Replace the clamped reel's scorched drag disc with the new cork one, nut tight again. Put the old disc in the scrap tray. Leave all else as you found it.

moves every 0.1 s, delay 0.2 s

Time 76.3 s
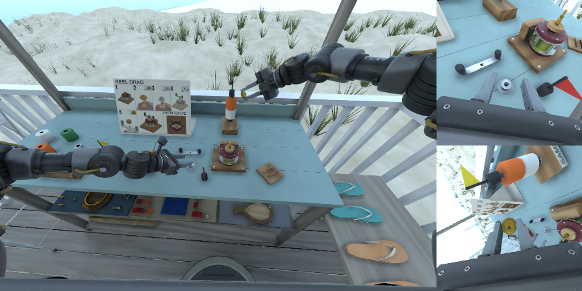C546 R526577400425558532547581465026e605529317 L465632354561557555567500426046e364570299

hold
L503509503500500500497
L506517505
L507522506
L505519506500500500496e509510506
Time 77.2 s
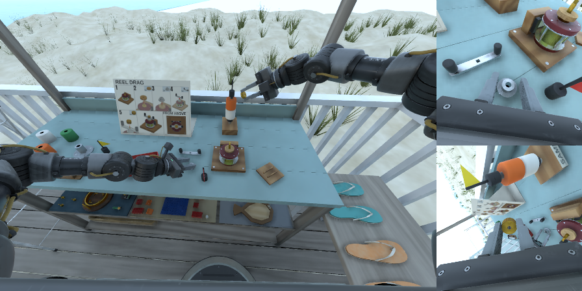C546 R525578400425558532547581465026e604530317 L467642356561557555567500426039e369576302

hold
hold
L501500500500500500476
hold
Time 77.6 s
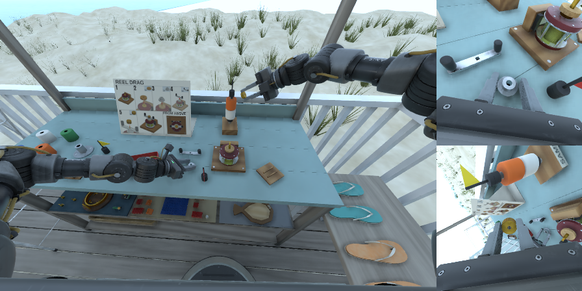C546 R526578400425558532547581465026e604530317 L467643356561557555567500426039e369577302

L500500500
hold
hold
hold
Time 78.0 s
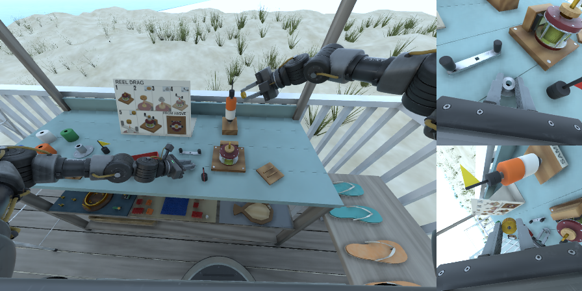C546 R526578400425558532547581465026e604529317 L467643356561557555567500426023e369577302

L500488500
L502474500
L506458501500501500500
L511450501500502501500
L513444502e506458512
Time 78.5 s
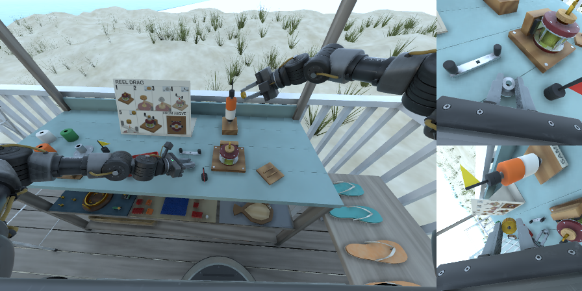C546 R526578400425558532547581465026e605530317 L468637356561557555567500426023e368571302

L516443503500502500500e510457512
L519444503500502500500e513457514
L524447504500503500500e520458516
L533455506
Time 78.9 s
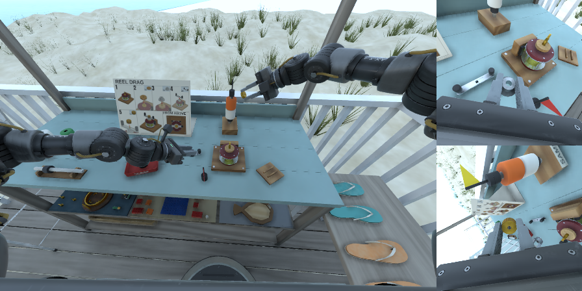C546 R526578400425558532547581465026e604529317 L472617357562557554566500425023e370559306

L543464508500502500500
L552480509500502500500
L555495510500502500500
L554509510500502500500e552502527
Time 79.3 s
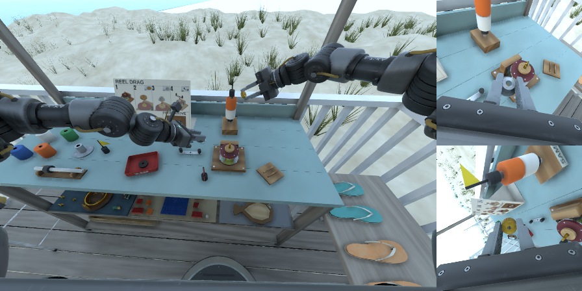C546 R526577400425558532547581465026e604529317 L487598360564557552563500422023e385543317

L548517509
L536521506
L524522504500501499500
L511519502
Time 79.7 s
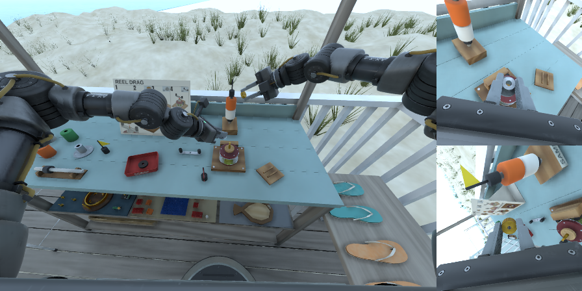C546 R525578400425558532547581465026e604529317 L508602364565558550561500421023e403546326

L504516501
L500510500
hold
hold
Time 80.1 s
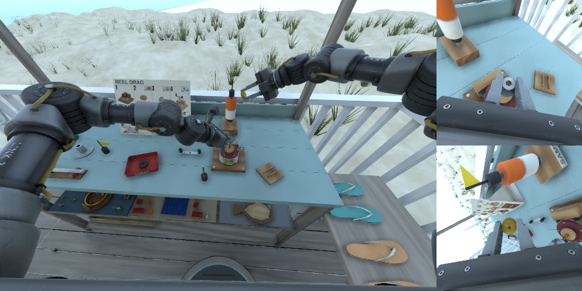C546 R526578400425558532547581465026e605529317 L513609365565558549560500420023e406552327

hold
hold
L500501500
L500504500
L500506500
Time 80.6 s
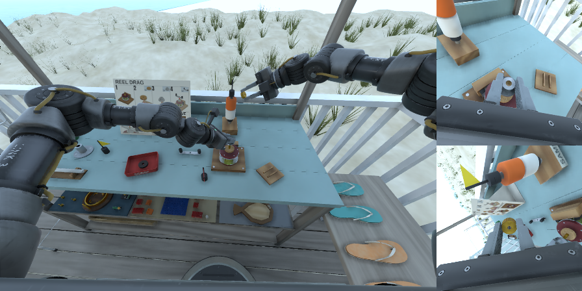C546 R526578400425558532547581465026e604529317 L513609365565557549560500420023e406552327

L499506500
L499506500
L500506500
L500506500
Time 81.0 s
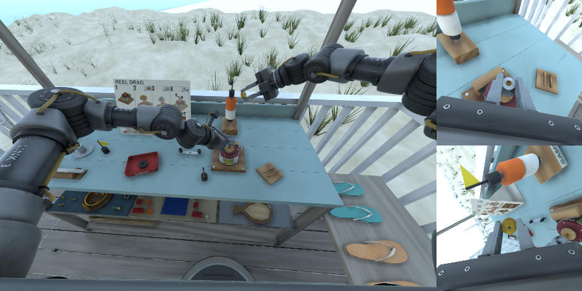C546 R525578400425558532547581465026e604529317 L513612365565557549560500420023e406554327

L500506500
L500506499
L500506499
L500505499
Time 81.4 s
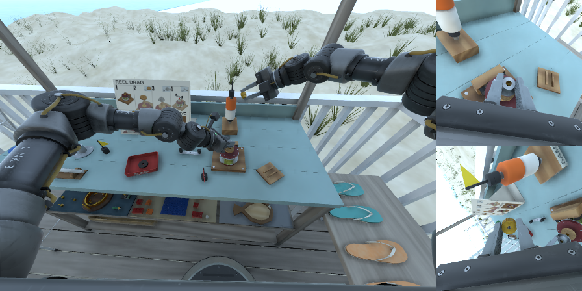C546 R525578400425558532547581465026e604529317 L513614365565557549560500420023e406556327

L500506500
L500506500
L500506500
L500505500
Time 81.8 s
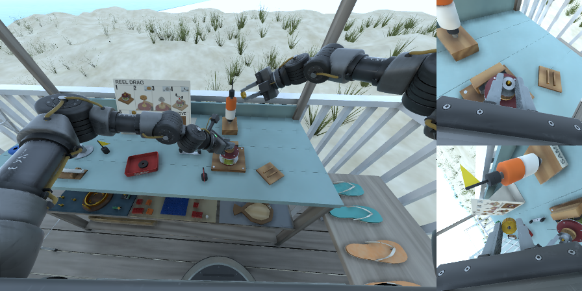C546 R526578400425558532547581465026e604529317 L513616365565557549560500420023e406557327

L500505500
L500505500
hold
hold
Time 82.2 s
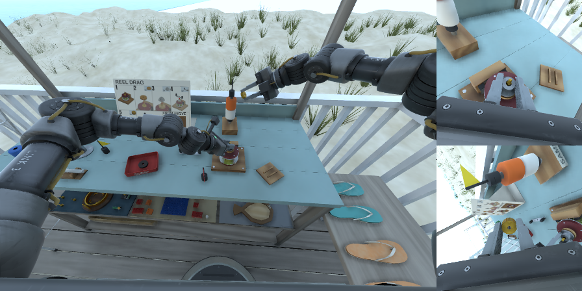C546 R526578400425558532547581465026e604529317 L513619365565557549560500420023e406560327

L500501500500500501520
hold
hold
hold
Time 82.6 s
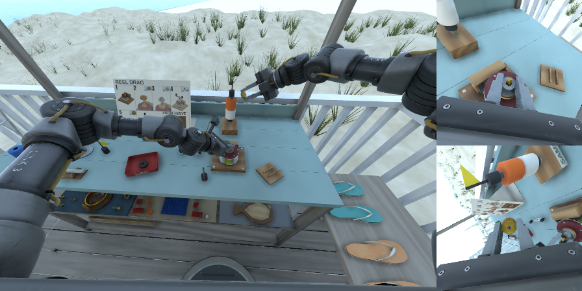C546 R526578400425558532547581465026e604529317 L513619365565558549560500420027e406560327

L500499499
L499490499
L496480498e496482500
L486473492500504500500e484475496
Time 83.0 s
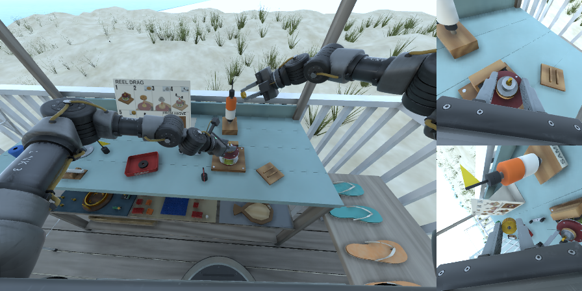C546 R526578400425558532547581465026e604529317 L513618365565558549560500420043e406559327

L474474484500509502500
L462478483499512503500
L454483487499513503500
L450489495499514503500
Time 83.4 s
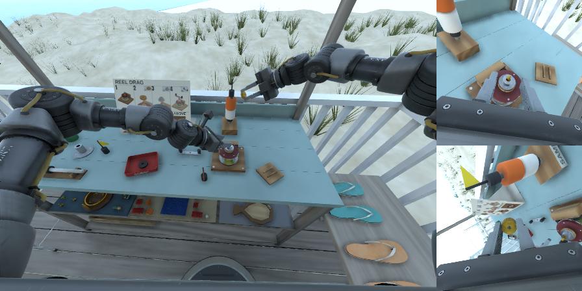C546 R525578400425558532547581465026e604529317 L506609361568559545554501416043e400551325

L449495502499515504497
L450502509498516504500e467494478
L452509514498515503500e476497483
L458519517499514503500
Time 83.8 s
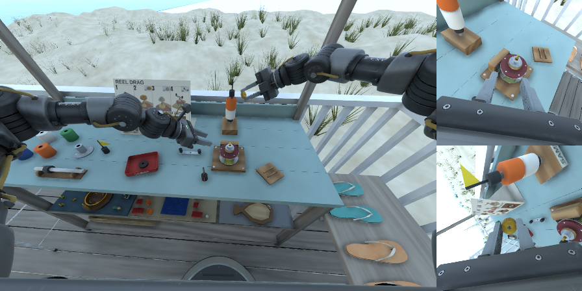C546 R526578400425558532547581465026e605529317 L484606360572563528534502406040e379546313

L464528519499514504500
L470536521499515504500
L475539521499516504500
L480540520499515504500
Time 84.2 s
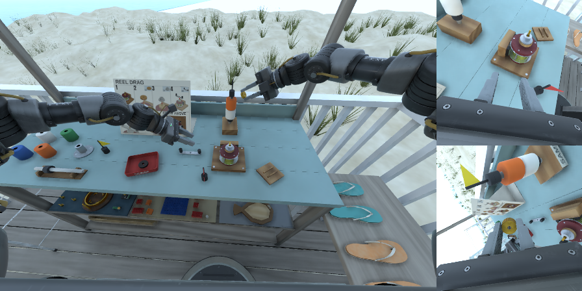C546 R526578400425558532547581465026e605529318 L470614366573566514517502402040e377548311

L485537518499513503500
L490530514499509503500
L493522510500506502500
L497511505500503501500
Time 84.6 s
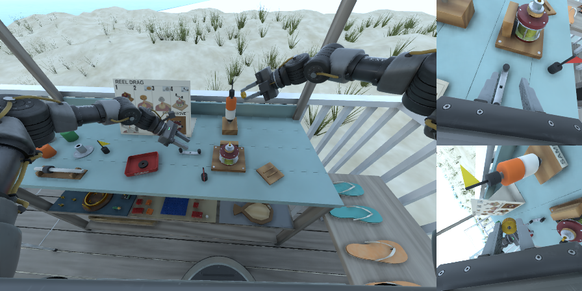C546 R526578400425558532547581465026e604529317 L462630374571570497496500400040e388554319

hold
L500500500
hold
hold
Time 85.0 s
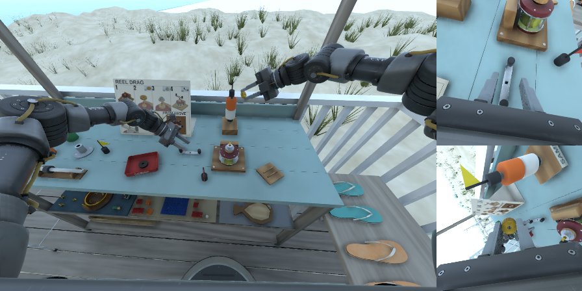C546 R526578400425558532547581465026e604529317 L461633376571570495493500400040e391556321

L503509500500500500496
L506517500500500500494
L508522499
L507519500500500501497
L504516499
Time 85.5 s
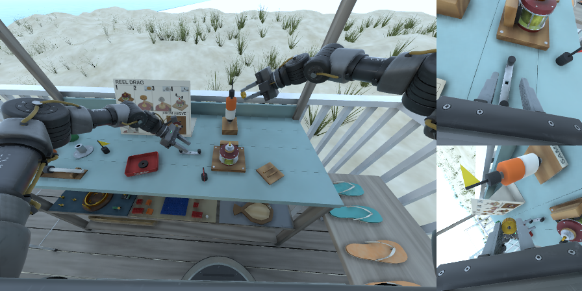C546 R526578400425558532547581465026e604529318 L462637376571571495493500400035e392558322

L502511500
L500507500
hold
L500501500
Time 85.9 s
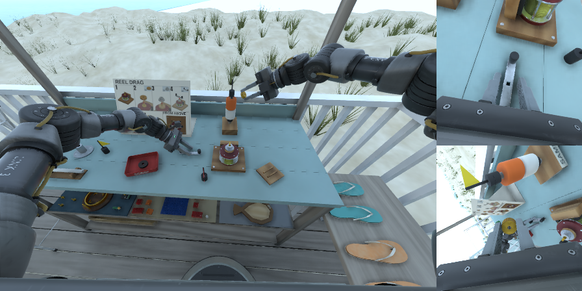C546 R525578400425558532547581465026e604529317 L464643376570571495493500400032e394562322

hold
L500500499500500500477
L500499500
hold
hold
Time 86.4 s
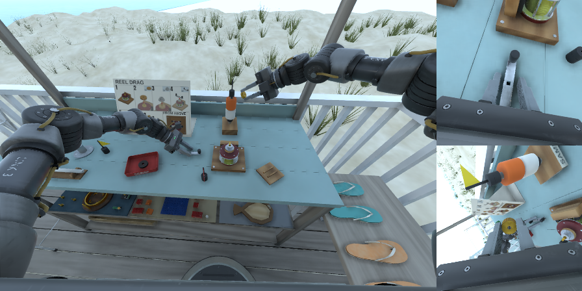C546 R526578400425558532547581465026e604529317 L464644376570571495493500400032e395563323

hold
hold
hold
hold
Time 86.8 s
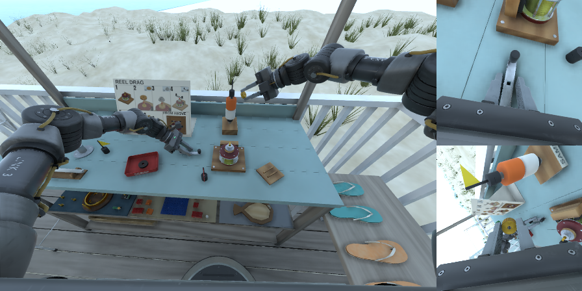C546 R526578400425558532547581465026e604529317 L464644376570571495493500400018e395562323

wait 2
L501489499
L502477499
L505462499
L509454497
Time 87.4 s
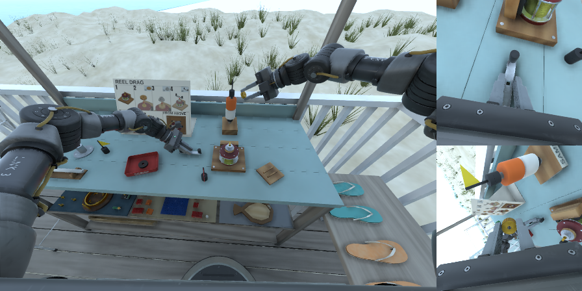C546 R526578400425558532547581465026e604529317 L464641376570571495493500400017e395562322

L512449496
L514448496
L516449496
L520449495500500499500
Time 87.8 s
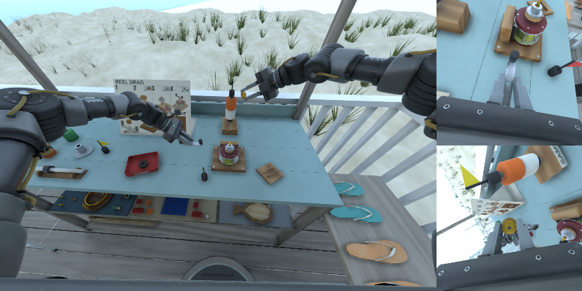C546 R526578400425558532547581465026e604529317 L468621374570571495494500400017e392548321

L527454493
L534459491
L542472489
L548485488
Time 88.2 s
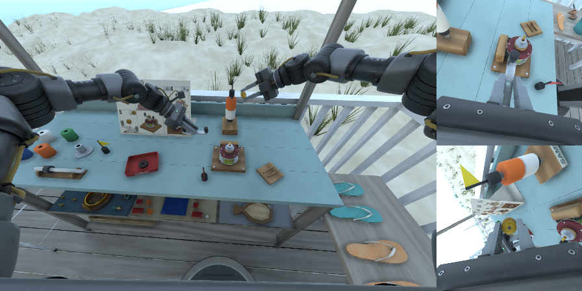C546 R526578400425558532547581465026e605529317 L477604372570571496494500400017e392540320

L552497487
L551505488e529501511
L547512488e530506511
L541518489
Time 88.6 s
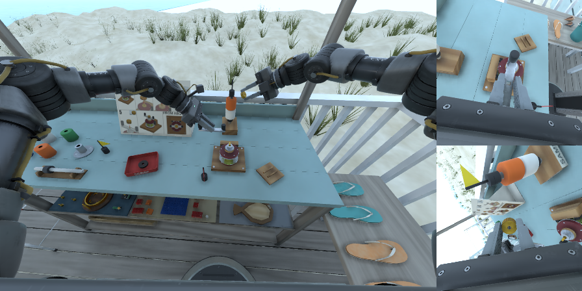C546 R526578400425558532547581465026e604529317 L498599367570571495494500400017e404537325

L530520492
L519519495
L509517498
L504515498
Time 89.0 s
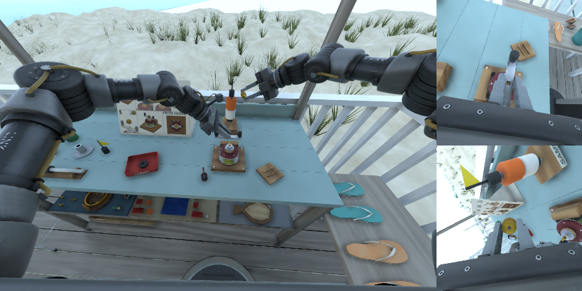C546 R525578400425558532547581465026e604529317 L511607364570571495494500400017e413542328

L501509499
hold
hold
hold
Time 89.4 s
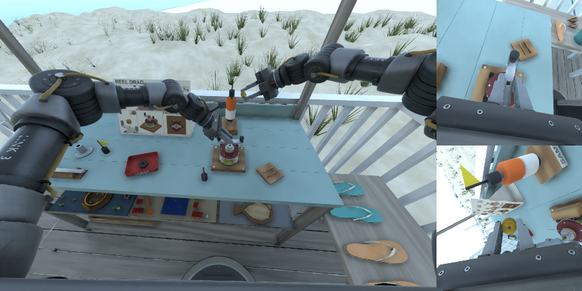C546 R526578400425558532547581465026e604529317 L513611364571571495494500400017e414544329

L500500500
L499503501
L499505501
L500506500
L500506500
L500507500
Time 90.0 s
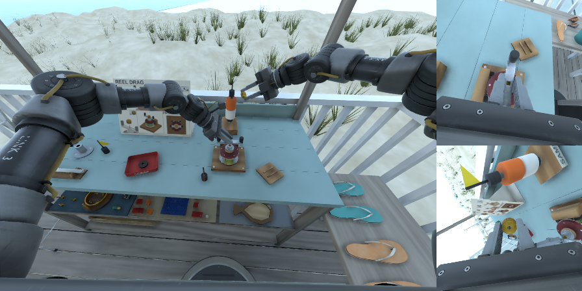C546 R526578400425558532547581465026e604529317 L512612364571571495494500400017e414545329

L500506500
L500506500
L500506500
L500505500
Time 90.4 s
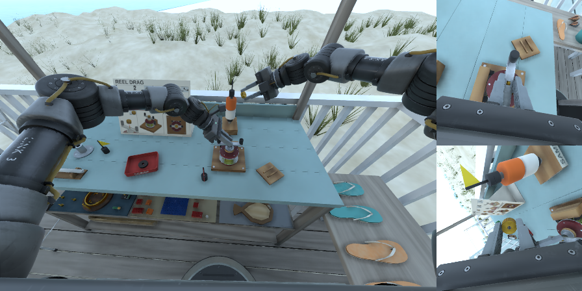C546 R526578400425558532547581465026e604529317 L513615364571571495494500400017e414547329

hold
hold
L500501500500500500519
hold
hold
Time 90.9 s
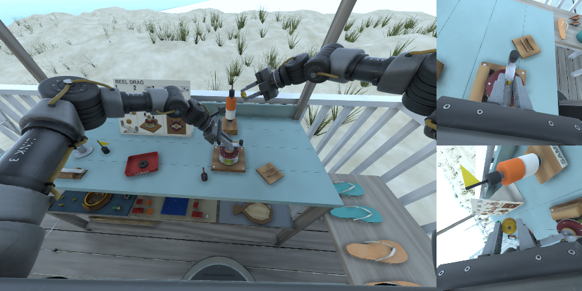C546 R526578400425558532547581465026e604529317 L513616364571571495494500400017e415548329

hold
L500499500
R498501494499500497500 L499490499
R494504488497500493500 L497478499500500500504
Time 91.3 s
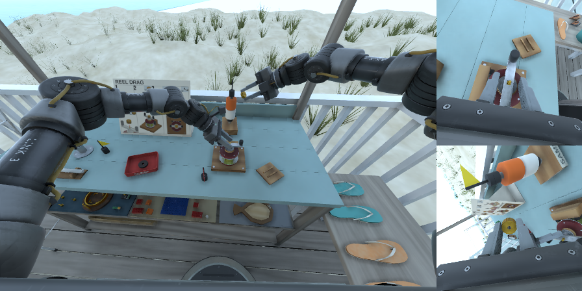C546 R526578400425558532547581465026e604529317 L513616364571571495494500400036e415548329

R489508479495500488500 L484472501
R486512472493500484500 L468474502500500500506
R486515470492500481500 L452483503
R488516473492500481500 L445492503500500500507
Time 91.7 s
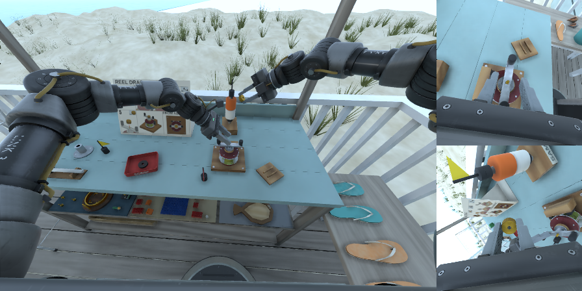C546 R523580395432567529556573461026e602525317 L508609364570571496494500400046e412544328

R490518474492500481500 L442498504
R491519474491500481500 L443500504500500500505
R491519473491500480500 L445501504
R491519475491500480500 L448502503
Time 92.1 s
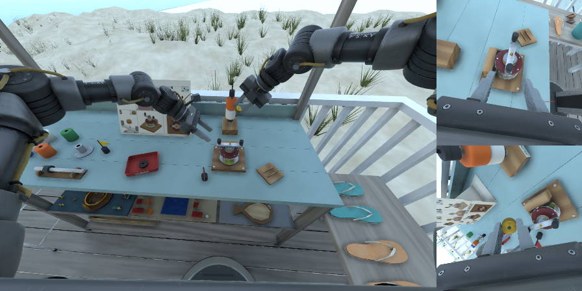C546 R519587384452585521572552454026e591515317 L487605365571571496494500400058e397540322

R490521474492500481500 L458502503
R489523473492500481500 L469503502
R491525474492500481500 L484502501
R493525477492500482500 L494501501500500501503
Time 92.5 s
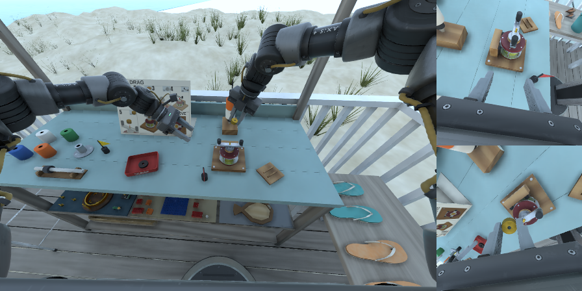C546 R515595373476597510582526449026e574510318 L468606367571571496494500400058e385540316

R495525483493500486500
R497526490496500492500
R499523495498500496500
R500519498 L501500500
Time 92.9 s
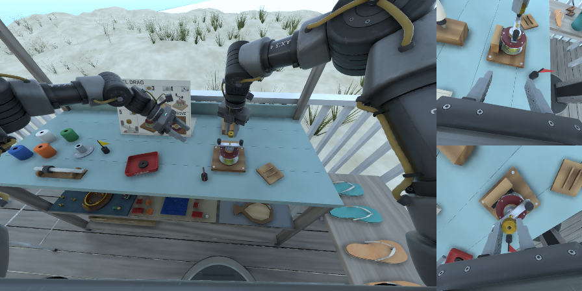C546 R512605365499600500585502448026e555511319 L465606367570571496494500400061e383540315

R500511500
hold
R500500500
hold
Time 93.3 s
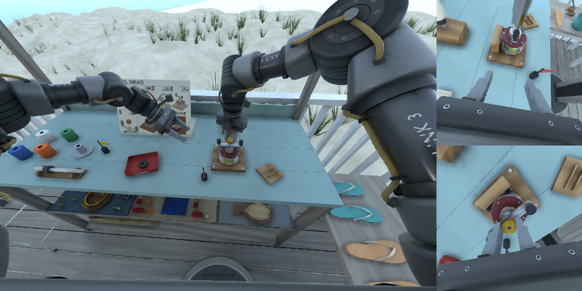C546 R512612364501600500585499448026e551516320 L465606367570571496494500400061e383540315

hold
R500500500
R500503500
R500505500
R500506500
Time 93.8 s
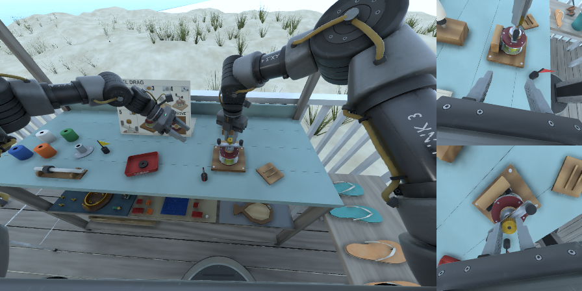C546 R512612364500600500585500448026e552516321 L465606367570571496494500400061e383540315

R500505500
R500505500
R500504500
R500502500501500500500
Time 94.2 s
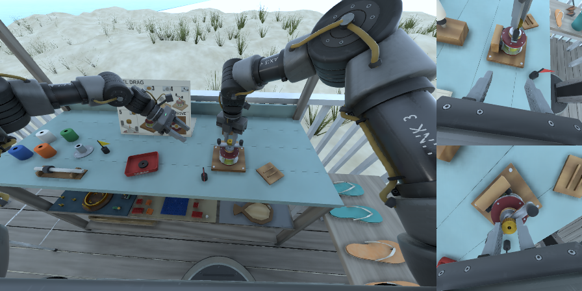C546 R512615364500600499585499448026e552517321 L465606367570571496494500400061e383540315

R500500500
R500500500500500500500
hold
hold
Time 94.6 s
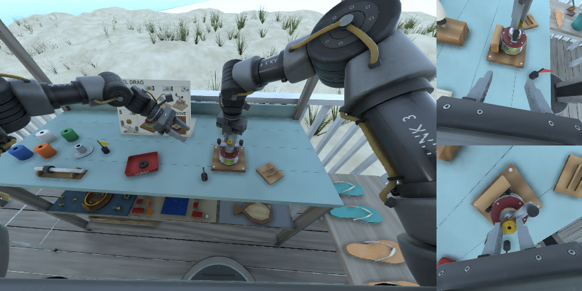C546 R512615364500600500586500448026e552517321 L465606367570571496494500400061e383540315

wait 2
R500500500500521501500
R500500500500542501500
R500500500500554501500
R500500500500555500500
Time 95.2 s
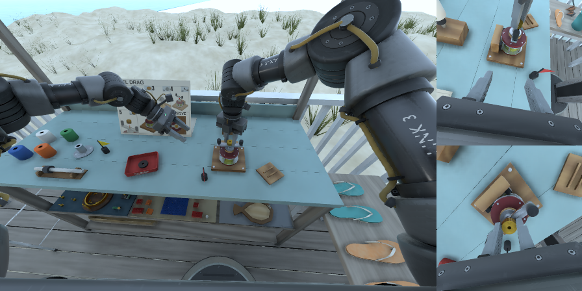C546 R512615364500600500581500441026e552518322 L465606367570571496494500400061e383540315

R500500500500556500500
R500500500500556500500
R500500500500556500500
R500500500500556500500
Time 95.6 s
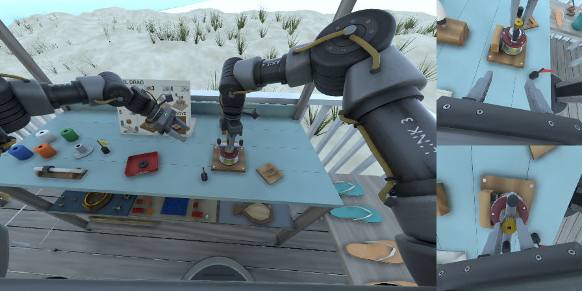C546 R512615364500600500518500402026e555523324 L465606367570571496494500400061e383540315

R500500500500556500500
R500500500500556500500e503506502
R500500501500555500500e501501500
R500500501500556500500e499500500
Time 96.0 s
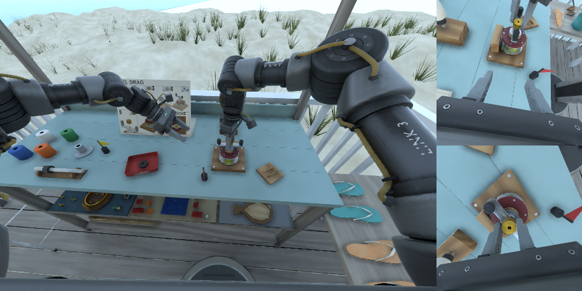C546 R512615364500600500443500418026e558528326 L465606367570571496494500400061e383540315

R500500501500556500500e500500500
R500500501500556500500e500500500
R501500501500556500500e500497499
R501500501500556500500e501500500
